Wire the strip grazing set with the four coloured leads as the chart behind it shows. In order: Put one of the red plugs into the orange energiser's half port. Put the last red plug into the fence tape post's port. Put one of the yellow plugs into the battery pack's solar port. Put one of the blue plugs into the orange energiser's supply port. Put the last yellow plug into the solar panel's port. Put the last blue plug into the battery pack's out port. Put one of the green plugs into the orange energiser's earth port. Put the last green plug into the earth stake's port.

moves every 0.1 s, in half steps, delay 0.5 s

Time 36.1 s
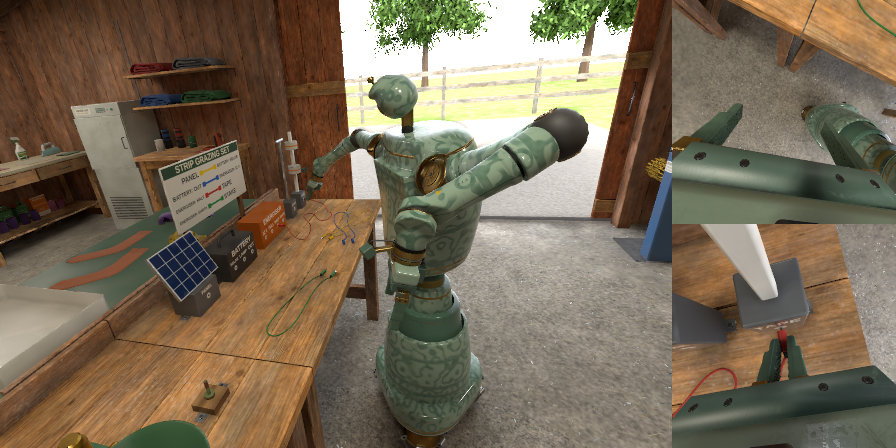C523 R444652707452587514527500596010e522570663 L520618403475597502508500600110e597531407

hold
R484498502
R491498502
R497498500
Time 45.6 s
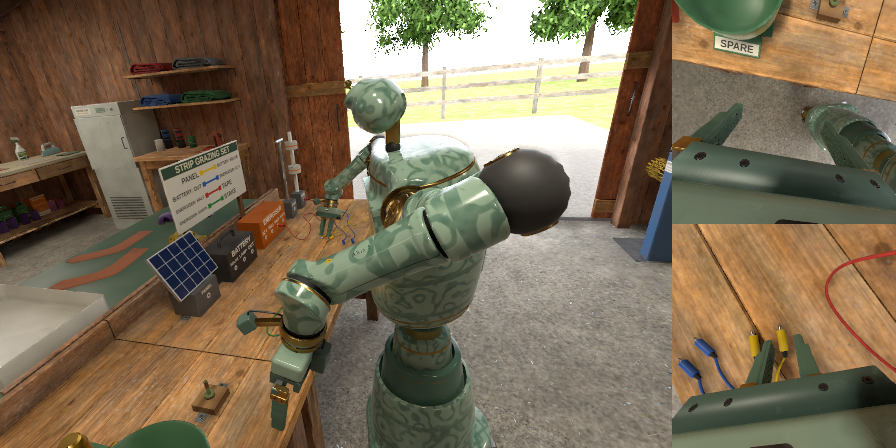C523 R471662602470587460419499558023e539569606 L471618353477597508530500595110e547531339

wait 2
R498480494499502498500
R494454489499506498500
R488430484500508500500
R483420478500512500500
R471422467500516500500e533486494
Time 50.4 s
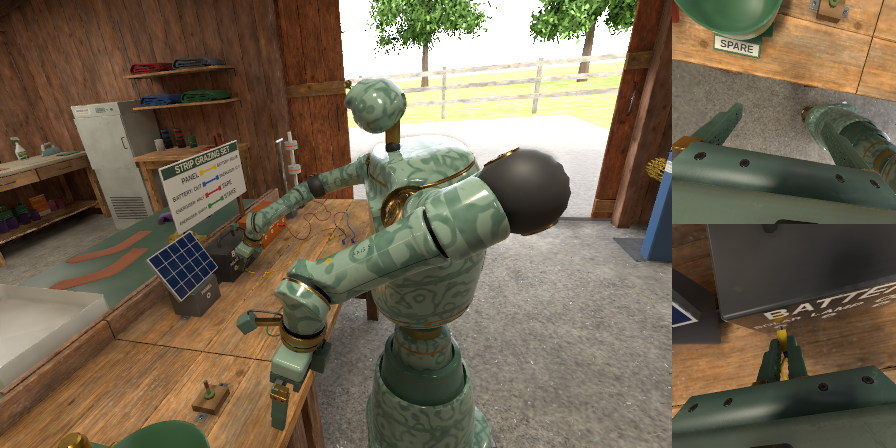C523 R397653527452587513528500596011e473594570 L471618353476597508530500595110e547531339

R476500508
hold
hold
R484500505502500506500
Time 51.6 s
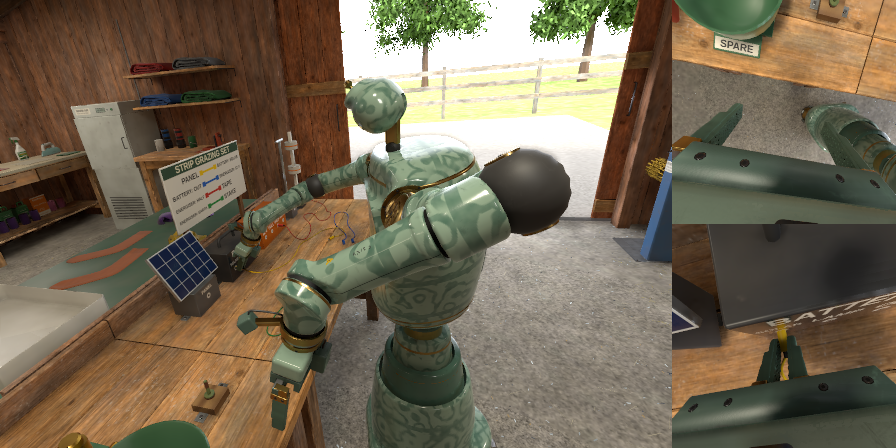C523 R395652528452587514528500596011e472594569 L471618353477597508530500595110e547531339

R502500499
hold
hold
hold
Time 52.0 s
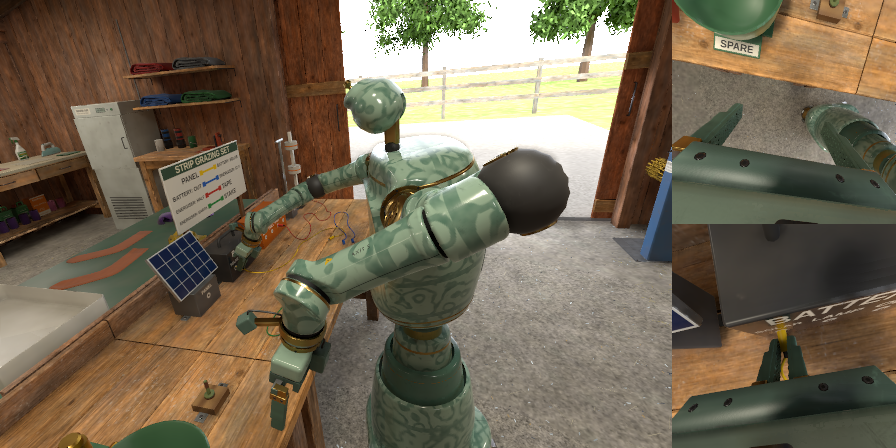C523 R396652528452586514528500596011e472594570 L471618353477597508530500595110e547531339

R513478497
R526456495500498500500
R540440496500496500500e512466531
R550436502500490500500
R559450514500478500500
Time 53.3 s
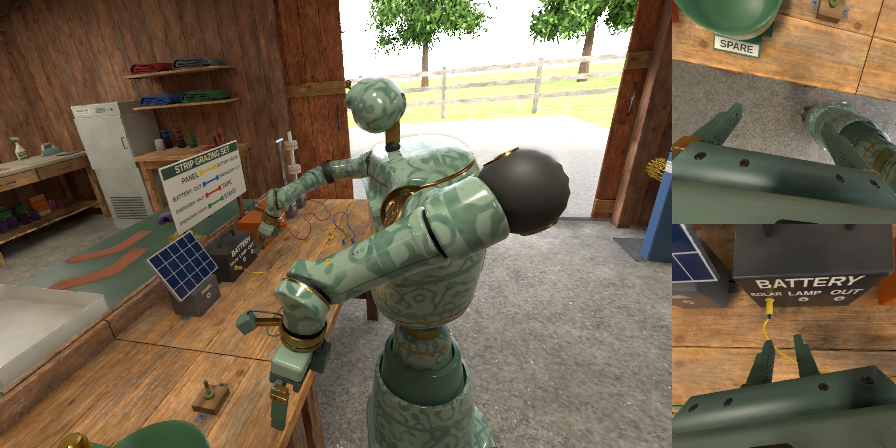C523 R417637534449586499498500600028e489585590 L471618353477597508530500595110e547531339

R559500540499462498500
R561500539500462500500
R561500539500462500500
R562500540499460498500
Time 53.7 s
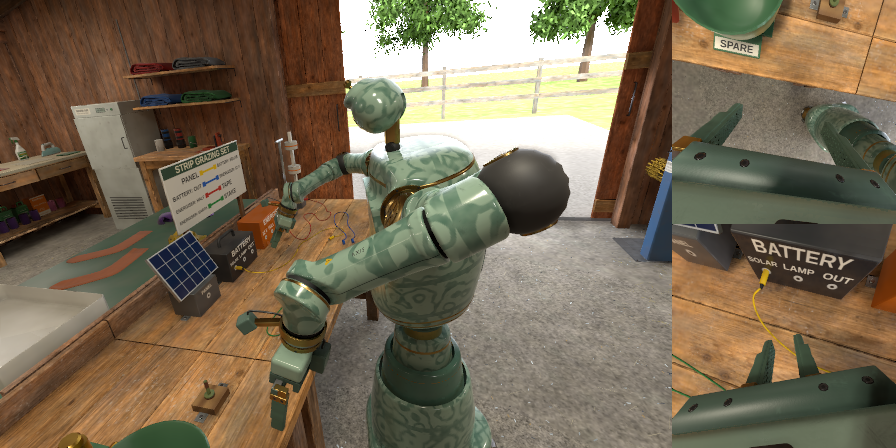C523 R430637542452587485470500595028e507580600 L471618353477597508530500595110e547531339

R562500540499460498500
R562500538500462500500
R562500538500462500500
R562500540499460498500
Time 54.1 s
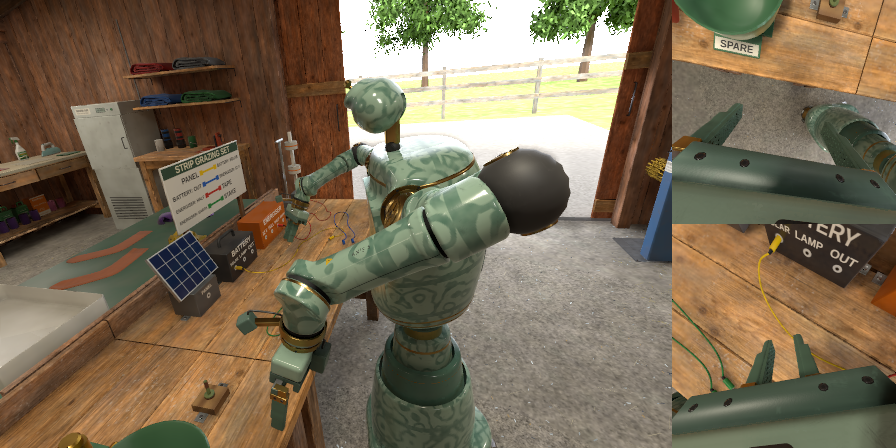C523 R443637551458586473445500584028e523573605 L471618353477597508530500595110e547531339

R562500540499460498500e545486496
R564500539499460498500
R564500539500460500500
R563504542500462500500
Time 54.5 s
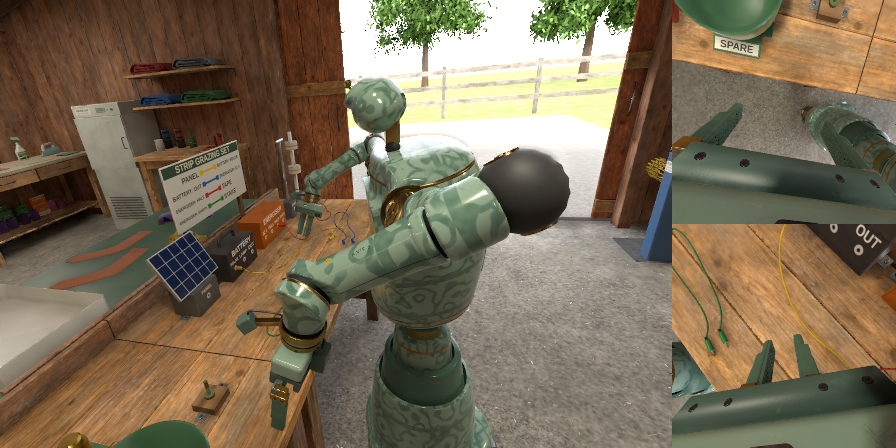C523 R456637559467586462424500565028e537566606 L471618353477597508530500595110e547531339

R563510542499462498500
R563518542499460498500
R563524542500462500500
R562532540500462500500
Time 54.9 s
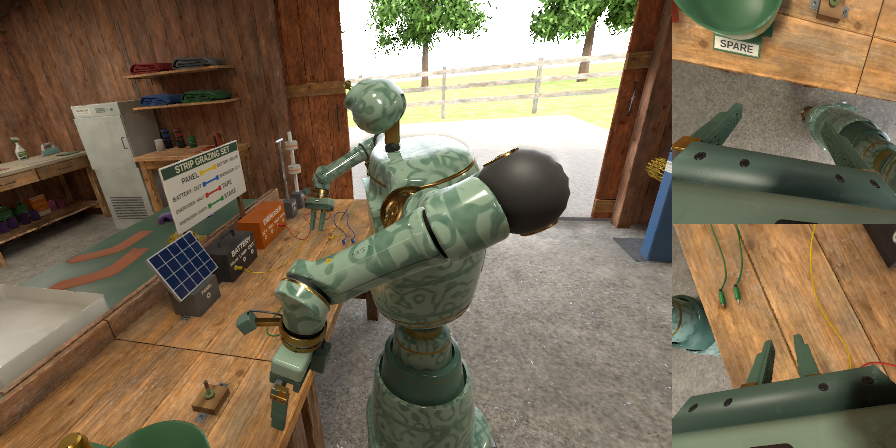C523 R470638568480586454408500540028e546562605 L471618353477597508530500595110e548531339

R558534538502466499500
R543528530502474499500
R532520521500482500500
R517510509499490498500
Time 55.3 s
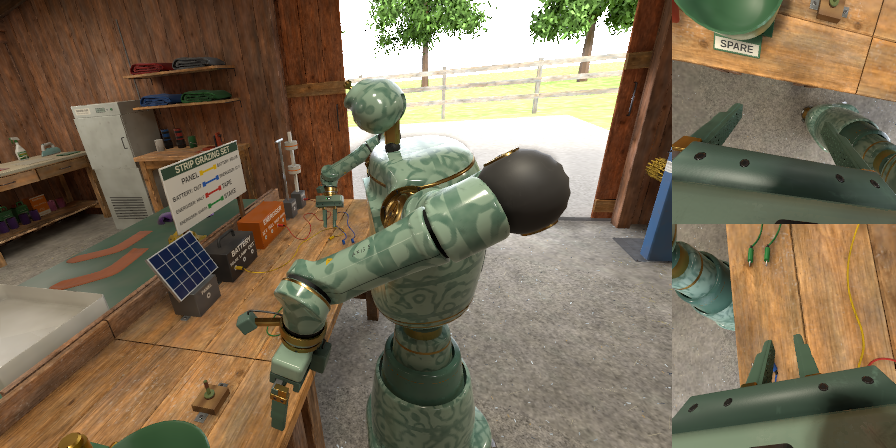C523 R483641577493586450401500513028e550561604 L471618353477597508530500595110e548531339

hold
R500500500
hold
hold
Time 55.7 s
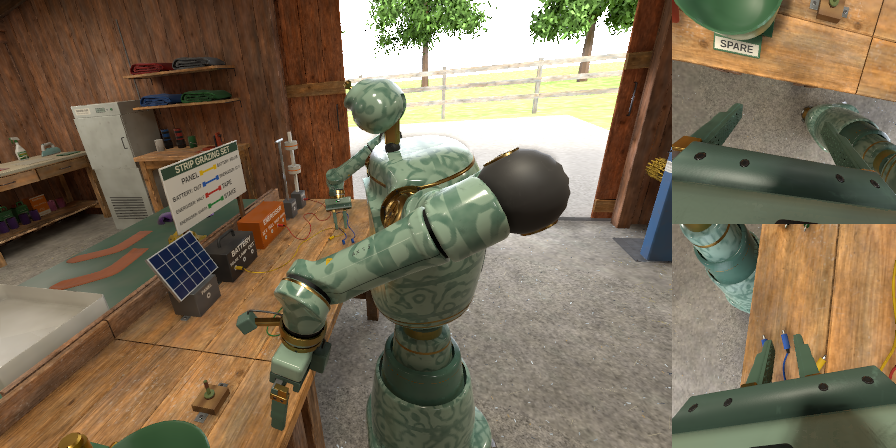C523 R493648584503587450400499492028e550561604 L471618353477597508530500595110e548531339

R497518500
R493538498
R492546496
R495544497501500502500
R499538498
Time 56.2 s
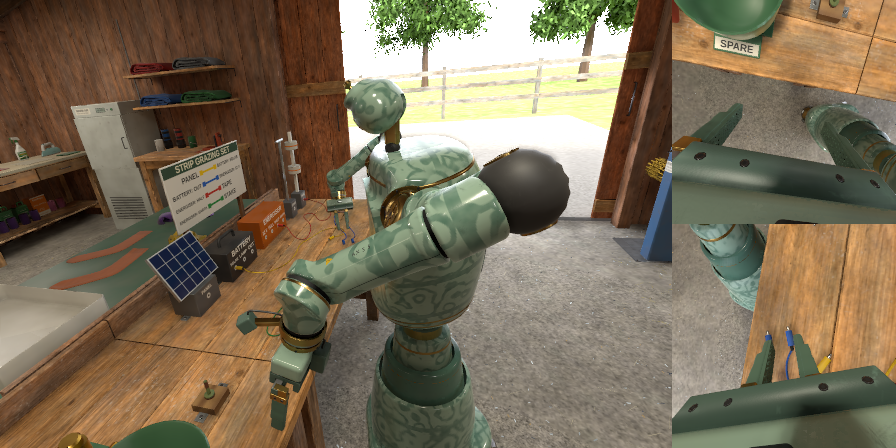C523 R493648584505586450400500491028e550561604 L471618353477597508530500595110e548531339

R500528500
R500520500
R500514500
hold
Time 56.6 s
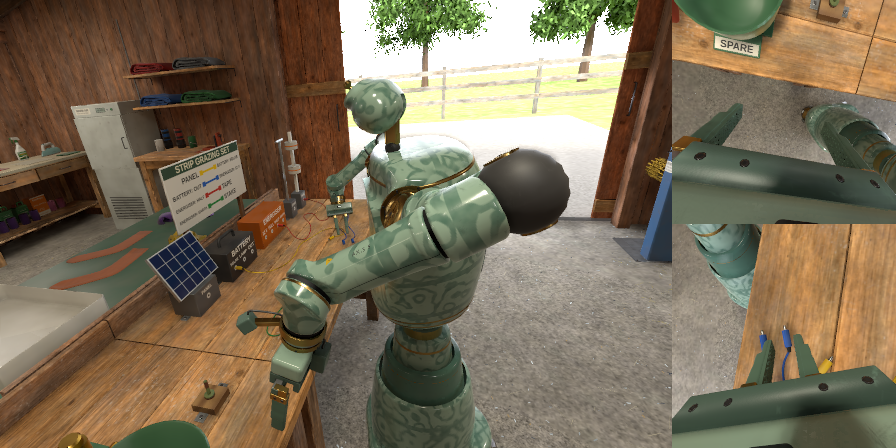C523 R492656584505586450400500491028e545564605 L471618353477597508530500595110e548531339

hold
hold
R501500502500500500472
hold
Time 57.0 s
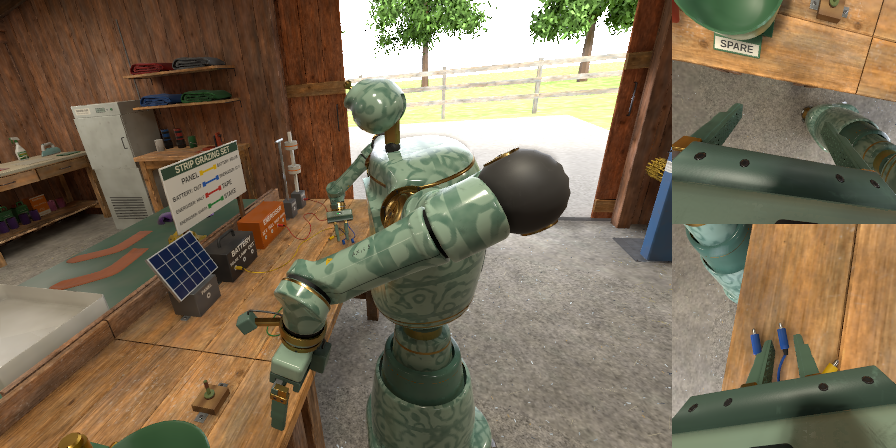C523 R492662584504587450400500491028e542566605 L471618353477597508530500595110e548531339

hold
hold
hold
hold
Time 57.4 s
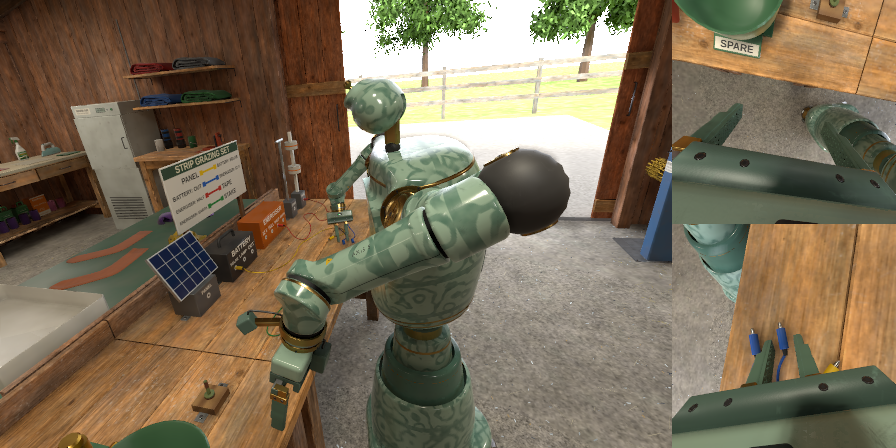C523 R492662584504587450400500491016e542566605 L471618353477597508530500595110e548531339

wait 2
R496478498500504500500e519498498
R490452497500510500500
R486430498500516500500
R479420499500520500500
R468428497500528500500
R459444496499534498500
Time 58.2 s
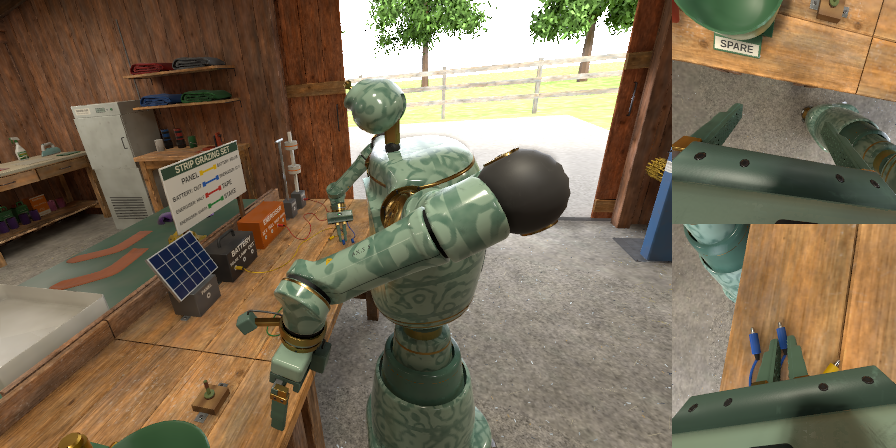C523 R491661584504587450400500492011e543566605 L471618353477597508530500595110e547531339

R455462497500536500500
R452476497500538500500
R452488497500540500500
R452496497501538502500
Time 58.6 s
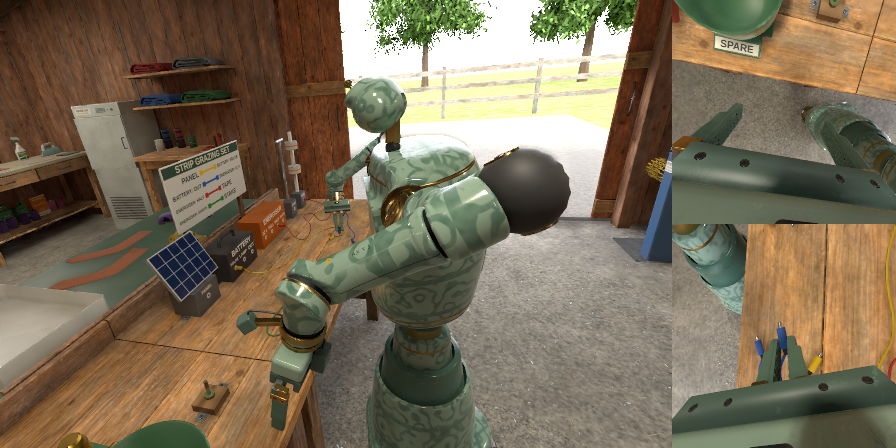C523 R487645583496587451400500508011e551562604 L471618353477597508530500595110e547531339

R452498497501538502500
R452498497501538502500
R453500499501538502500
R453500499501538502500
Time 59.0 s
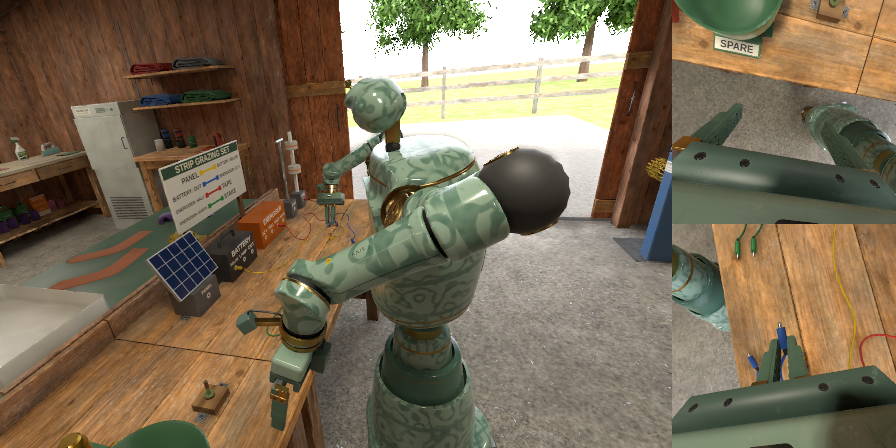C523 R477639583483587453406501535011e551561604 L471618353477597508530500595110e547531339

R454500500500538500500
R453498499500538500500
R454500500501538502500
R454500500501538502500
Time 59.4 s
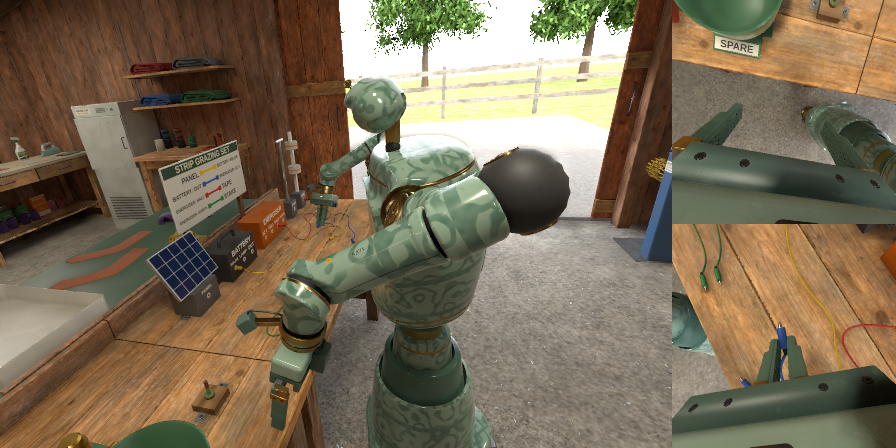C523 R467639582470587460420500560011e548561604 L471618353477597508530500595110e547531339

R454500500501538502500
R456498499500538500500
R456498499500538500500
R454500500503538500500
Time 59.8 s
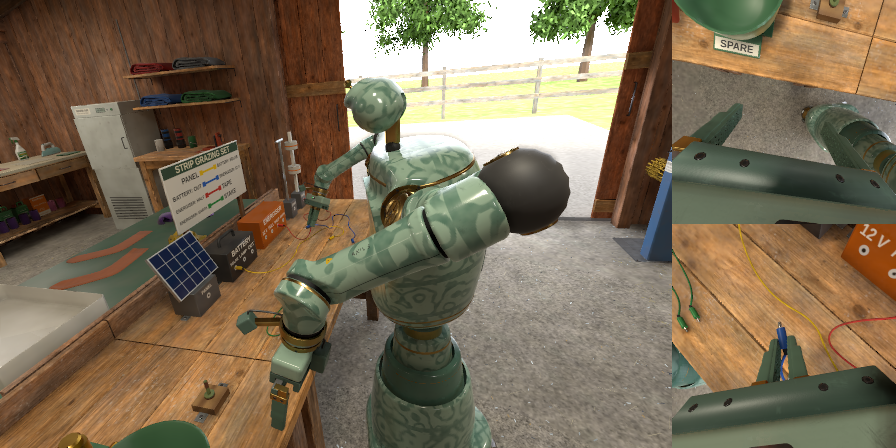C523 R457639582460587470440500580011e543562605 L471618353477597508530500595110e547531339

R456500502503538500500
R457498503501540502500
R456500502501540502500
R454504503500540500500
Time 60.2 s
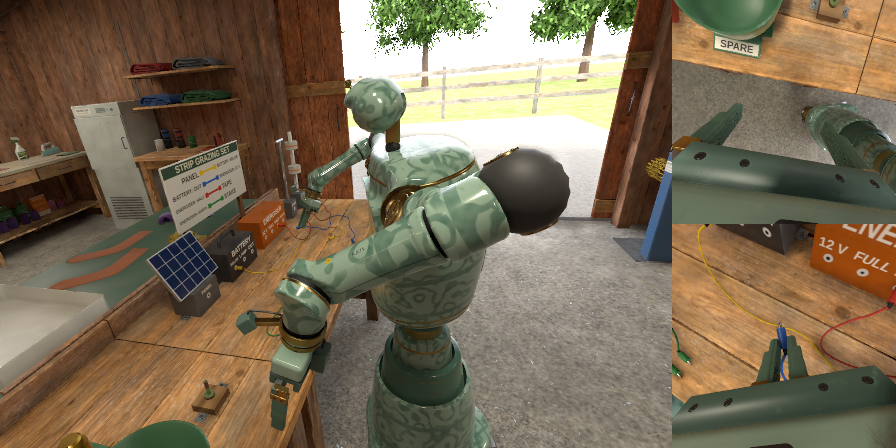C523 R447639582453587482465500593011e537564606 L471618353477597508530500595110e547531339

R452512504500538500500
R449520507501536502500
R451534508501530502500
R453546511500524500500
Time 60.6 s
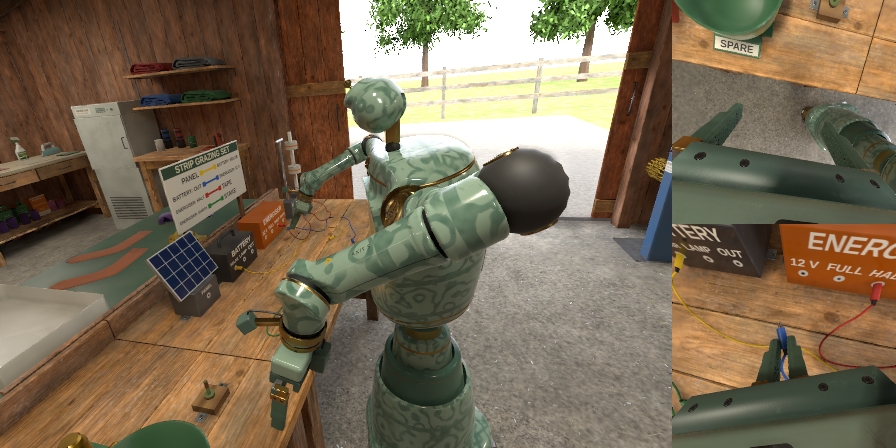C523 R437639582450587497492500600011e529570606 L471618353477597508530500595110e547531339

R463546511500518500500
R475536510501512502500
R488520504
R498506501500502500500
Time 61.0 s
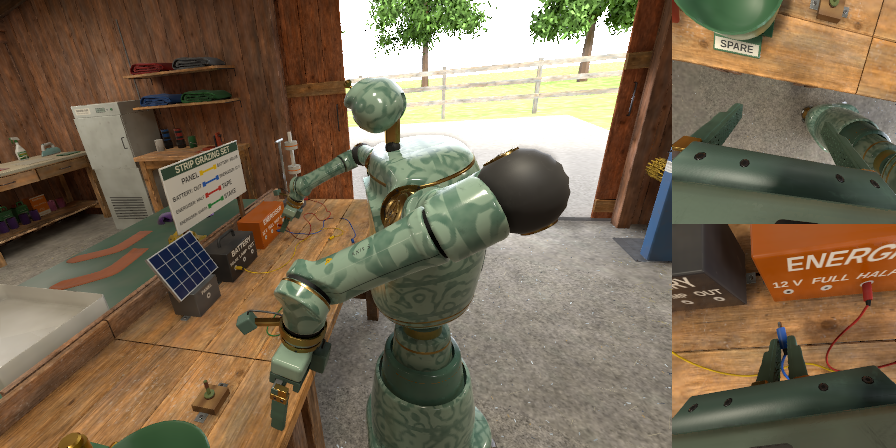C523 R426644583451587509518500598011e518577604 L471618353477597508530500595110e547531339

hold
hold
R500498500
hold
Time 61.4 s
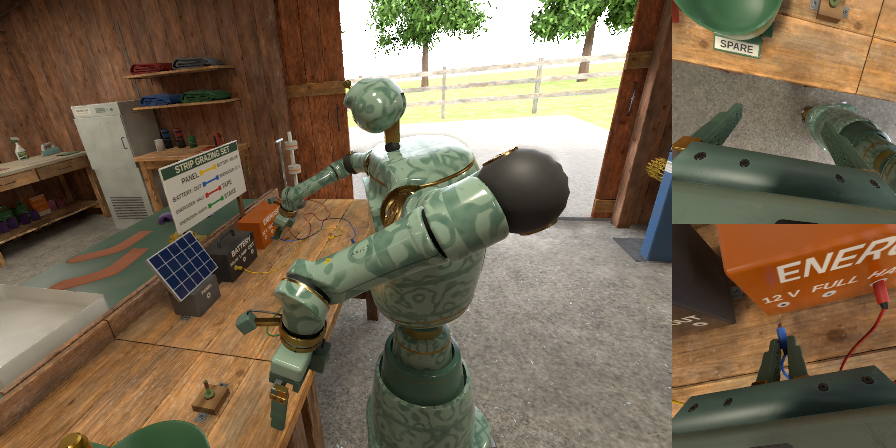C523 R420652585452586514527500596011e511583601 L471618353477597508530500595110e547531339

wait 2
R493500508
R485500517500498500500
R482500519
R484500515
R486500508e488498497
R487500505
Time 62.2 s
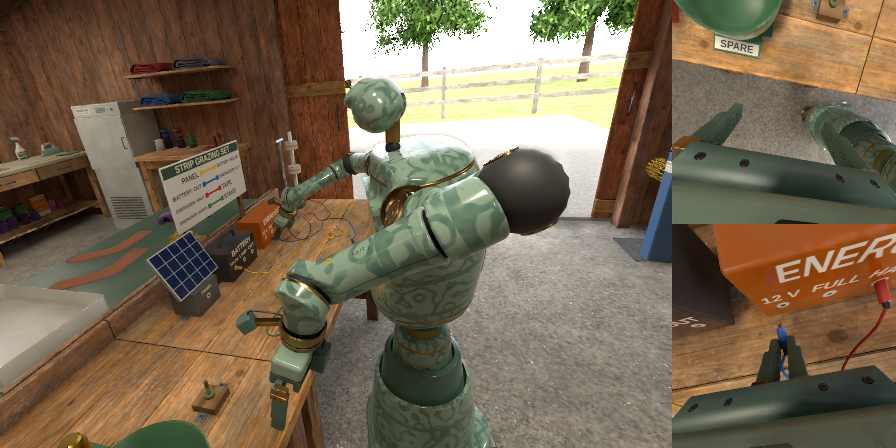C523 R420652585452587514528500596011e511583601 L471618353477597508530500595110e547531339

R487498503
R490498503
R492498503
R492498503
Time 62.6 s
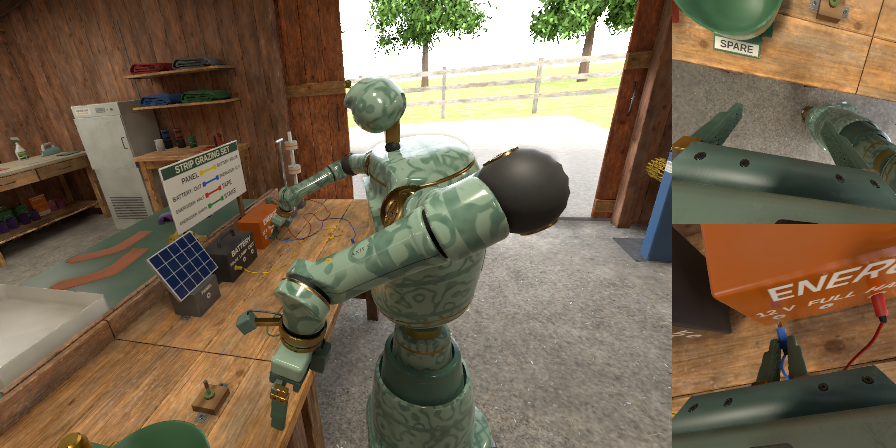C523 R416652589452587513527500596011e508583600 L471618353477597508530500595110e547531339

hold
hold
R488498504
R481498505
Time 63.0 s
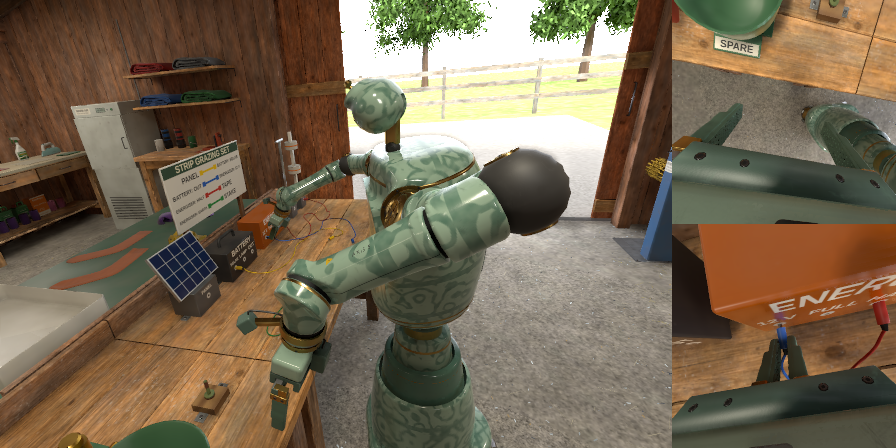C523 R414652589452587513527500596011e507584600 L471618353476597508530500595110e547531339

R478498507
R476498508
R476500508
R476500508
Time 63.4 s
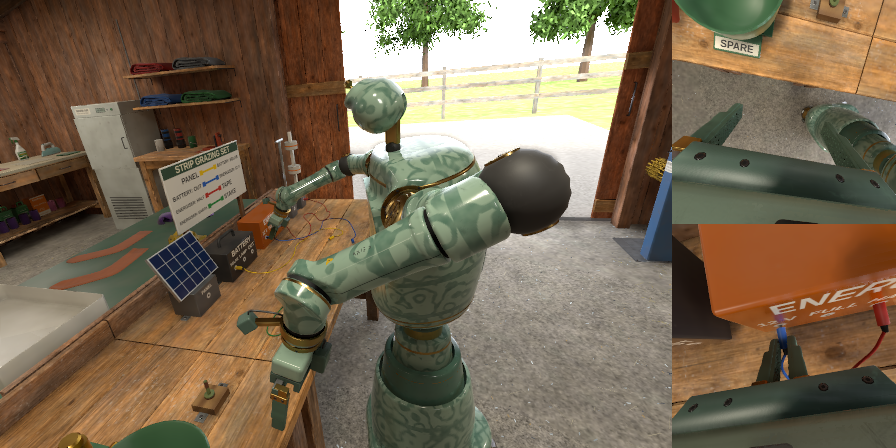C523 R414652590453587513527500596011e506584599 L472618353476597508530500595110e547531339

hold
hold
R482500506
R490500503
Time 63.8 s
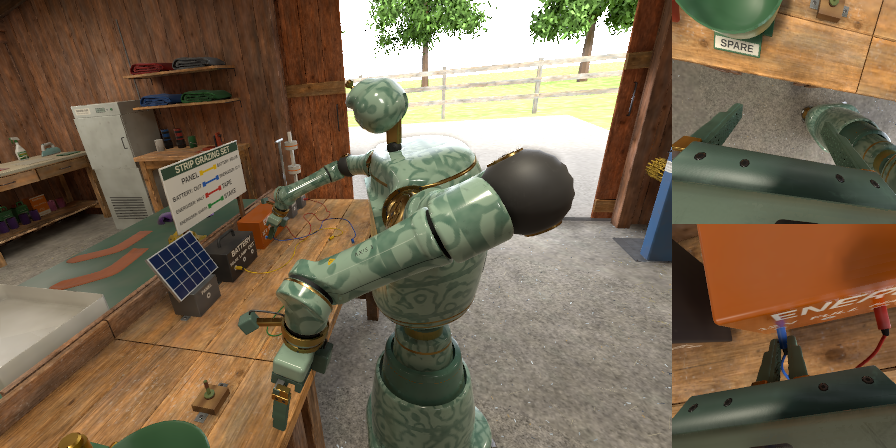C523 R413652590454588512527500596011e505584599 L472618353476597508530500595110e547531339

R497500502
R500500500
R502498499
hold
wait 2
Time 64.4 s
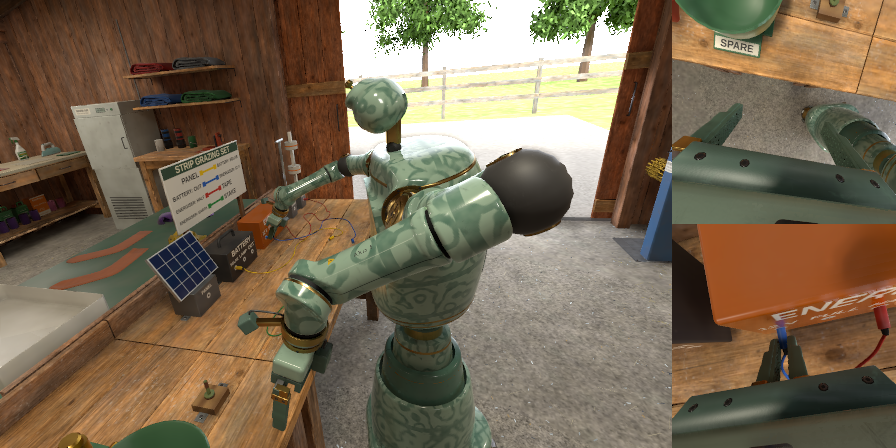C523 R413652590453587513527500596011e506584599 L472618353476597508530500595110e547531339

R502498499500500500517
hold
hold
hold
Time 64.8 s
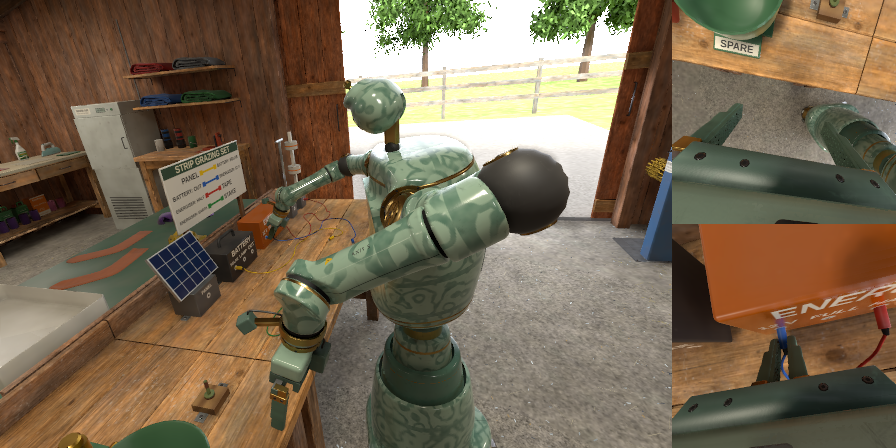C523 R413652590452587513527500596011e506584599 L471618353477597508530500595110e547531339

hold
hold
R512480499
R523458494500498500500
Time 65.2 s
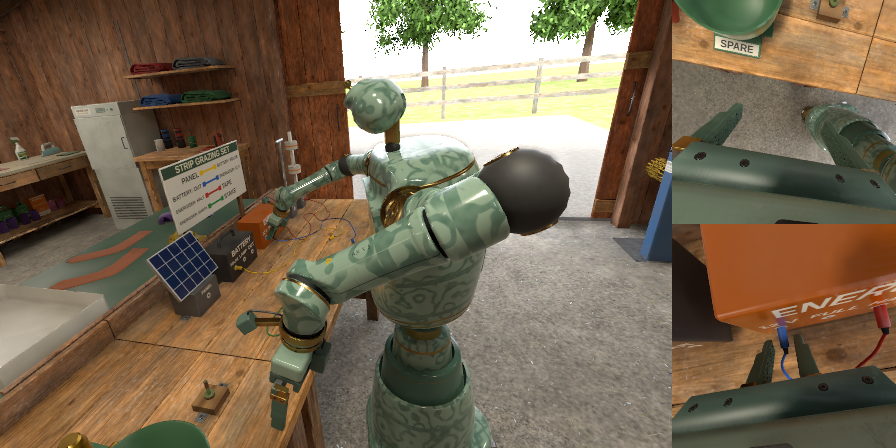C523 R414652590452587513527500596028e506584599 L471618353477597508530500595110e547531339

R537442492500496500500
R548438493500492500500
R561452500500480500500
R569472504497470500500
R570486509497464500500
R569496510499462498500
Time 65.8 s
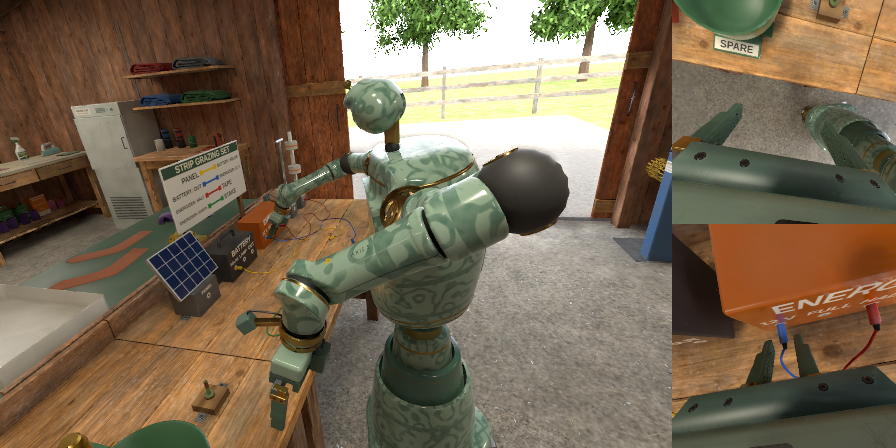C523 R417646589452587513526500597028e511580602 L471618353477597508530500595110e547531339

R566502510499464498500
R564502511497464500500
R566502510497464500500
R567500511500462500500e553476494
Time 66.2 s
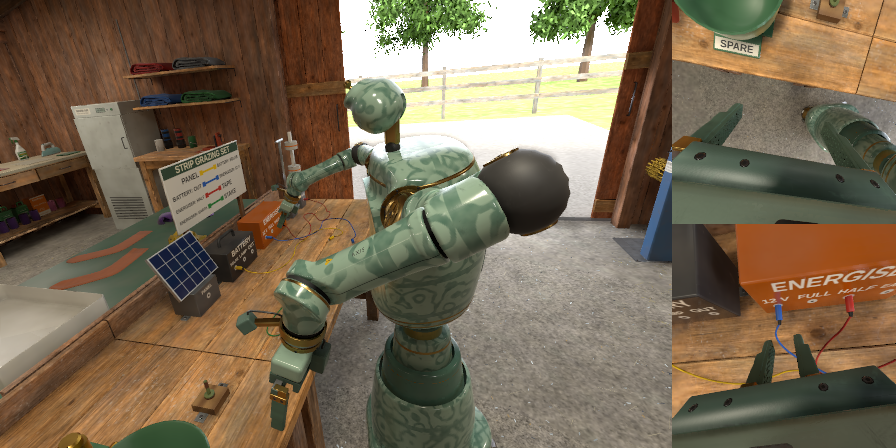C523 R430637589450586505510500600028e526571606 L471618353477597508530500595110e547531339

R567502511500462500500
R566504510499462498500
R566510510499462498500
R566512510500462500500
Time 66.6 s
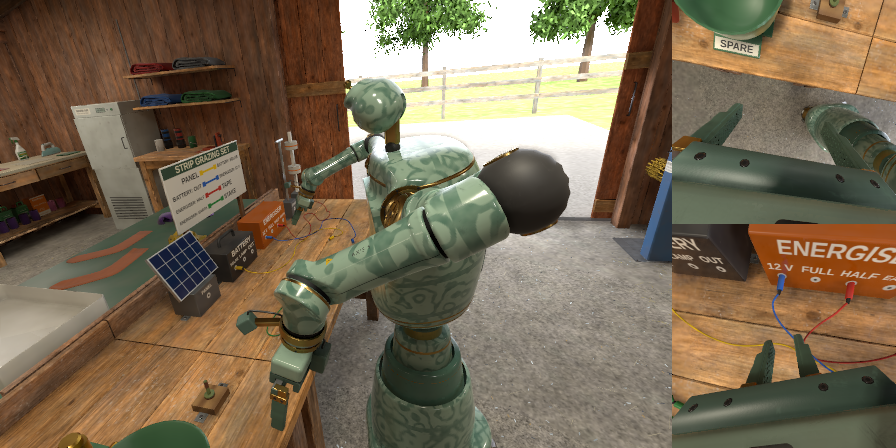C523 R444637591451587491483500599028e539563606 L471618353477597508530500595110e547531339

R567520511500462500500
R567526511499462498500
R564530511499464498500e522514496
R560530509500466500500
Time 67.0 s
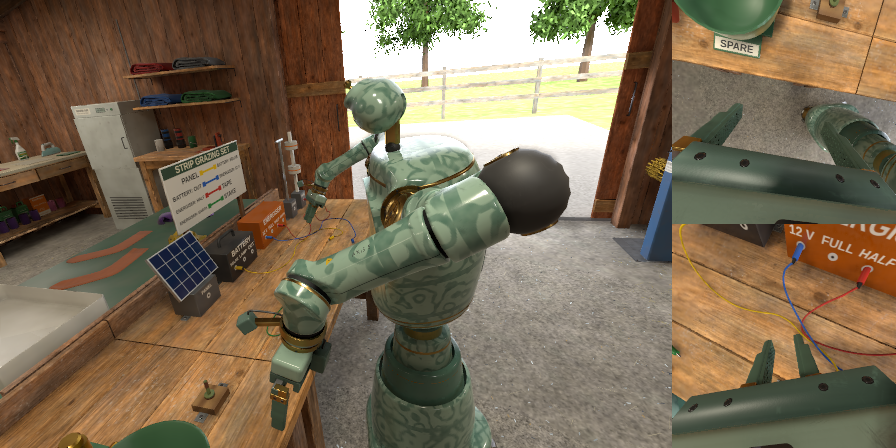C523 R459638594455587478457500590028e549560604 L471618353477597508530500595110e547531339

R546524507500474500500
R532516505499484498500
R517508502500492500500
R507504502
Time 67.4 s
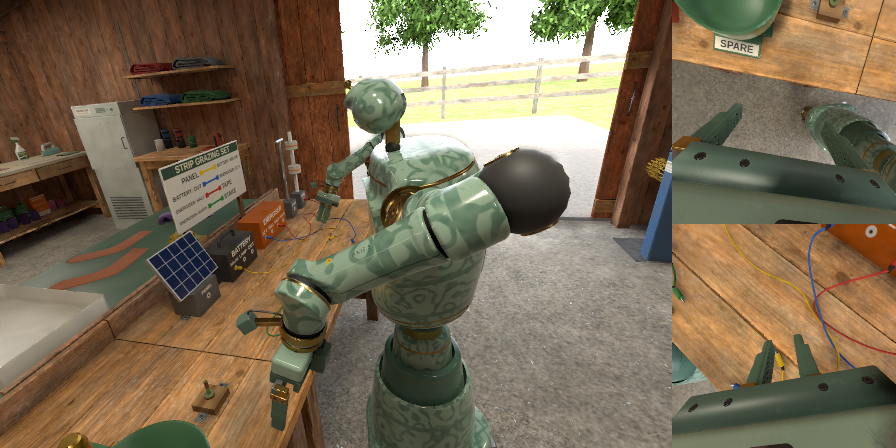C523 R473643596462587467434500575028e555560602 L471618353477597508530500595110e547531339

hold
hold
hold
R496518495
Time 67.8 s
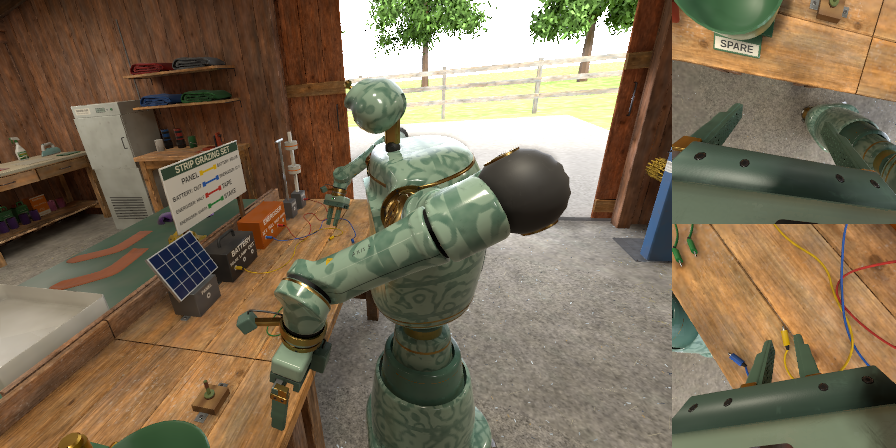C523 R481648598468587461423500563028e557562602 L471618353477597508530500595110e547531339

R492536493500502500500
R491546495
R492546493500502500500
R496536495
R500526500
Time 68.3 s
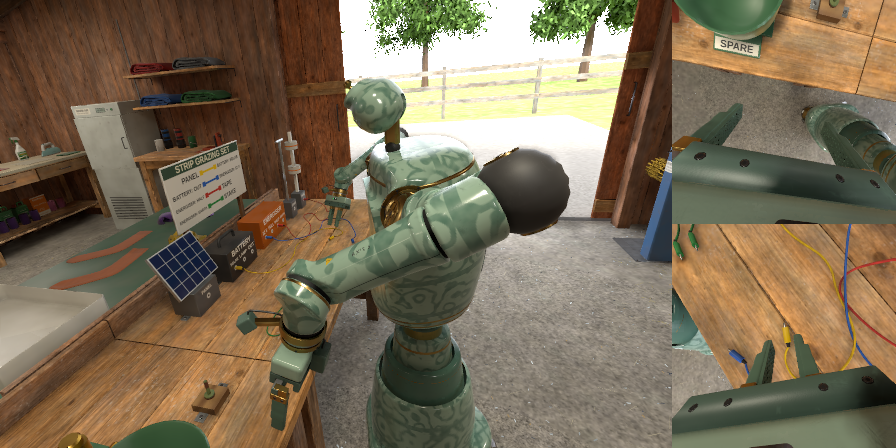C523 R481649598468587461422500563028e556562602 L471618353477597508530500595110e547531339

R501520502
R502514499
R500506500
R500504500500500500472
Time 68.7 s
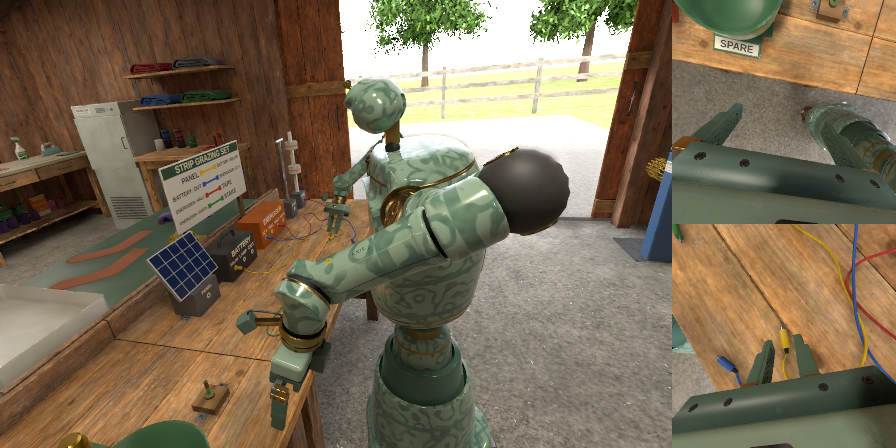C523 R480658596468586461423500564028e550565604 L471618353477597508530500595110e547531339

hold
hold
hold
hold
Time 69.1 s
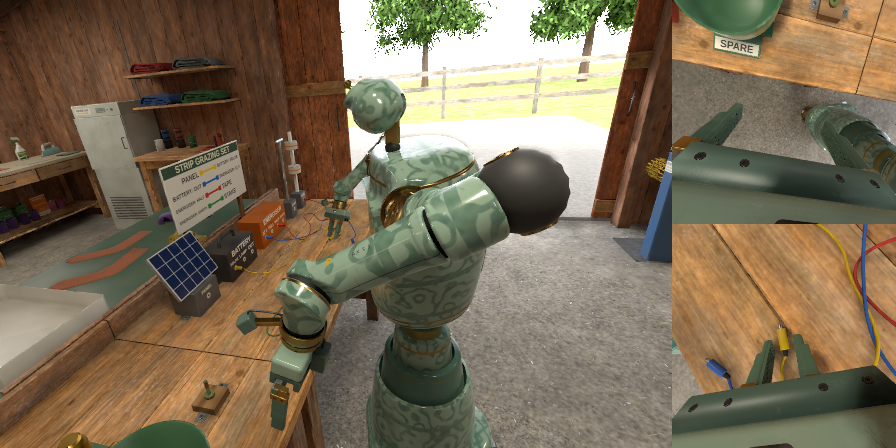C523 R480662596467586462423500564028e549566604 L471618353476597508530500595110e547531339

hold
hold
hold
R498480491500502497500
R492456483500506497500
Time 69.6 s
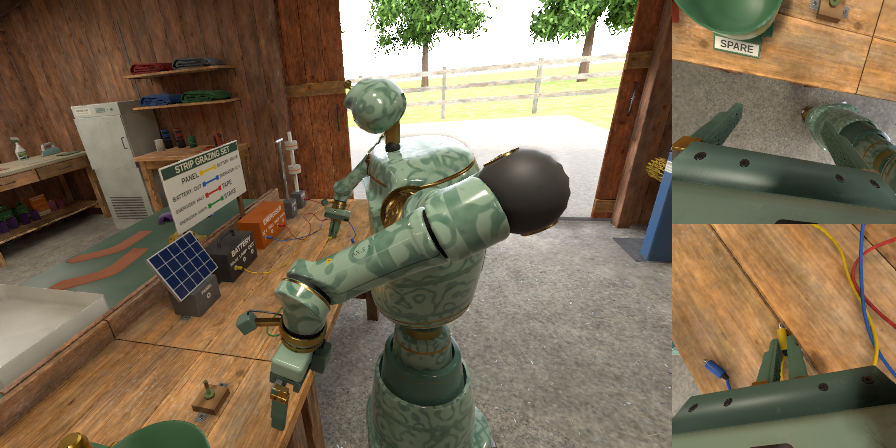C523 R479662596467586462424499565011e549567604 L471618353477597508530500595110e547531339

R484432477500508500500
R479420473500510500500
R472422461500512500500
R461434447498516501500
R450454430498520501500
R442476419500522500500e465502510
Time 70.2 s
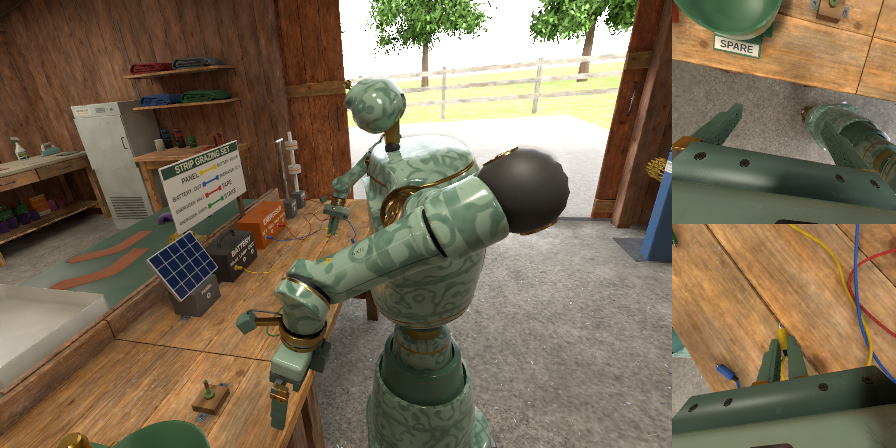C523 R478654593466587463426500567011e553563603 L471618353477597508530500595110e547531339

R437492412501522502500e448516515
R435498411500524503500e435528515
R437498410500526503500e426540512
R437498410501524502500
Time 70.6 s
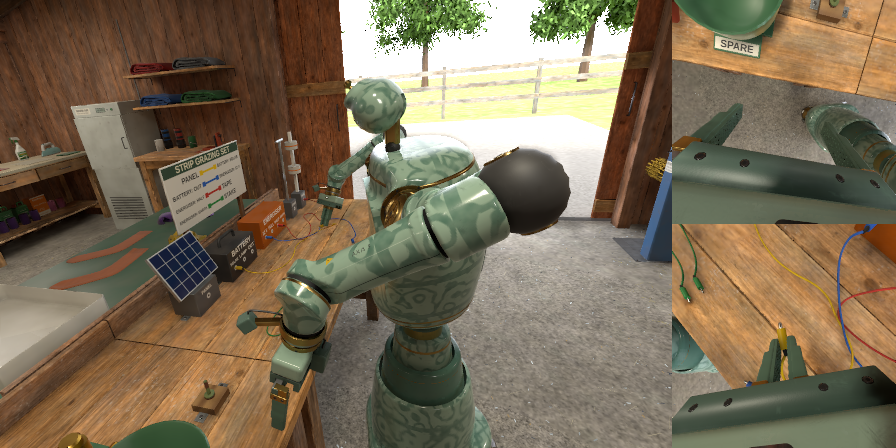C523 R470640582463587467434500575011e553558603 L471618353477597508530500595110e547531339

R437498410500524500500
R436498408498526501500
R437498410500526503500
R437498410501524502500
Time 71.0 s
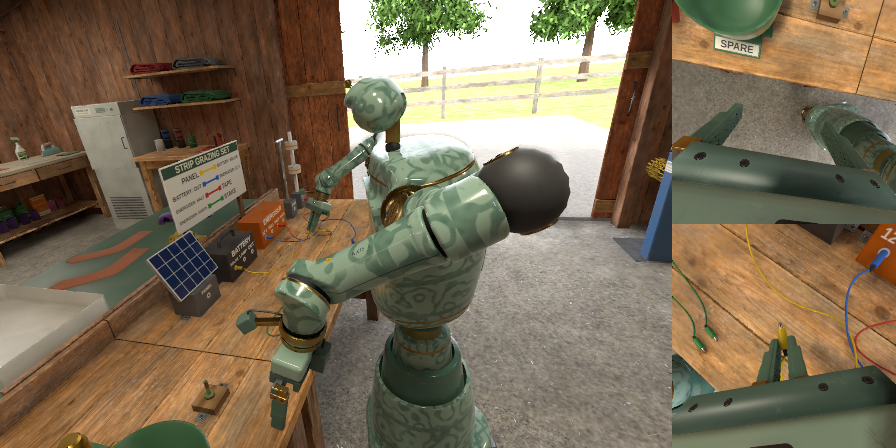C523 R457639563457587474448500585011e540564606 L471618353477597508530500595110e547531339

R440498410500524500500
R439498408498524501500e382550440
R439498408500524503500e385540427
R440500410501524502500e392532420
